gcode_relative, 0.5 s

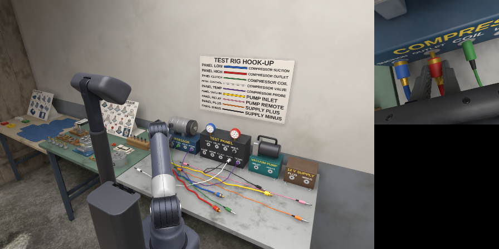R 648 407 865, 51 0 -86, 0 -100 0, 19. Base. Camera -466 -441 1643, 77 49 -41, 52 -85 -3

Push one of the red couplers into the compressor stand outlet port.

G91 G1 X10.3 Y0.0 Z-0.1 A0.0 B0.0 C0.0 S0.4
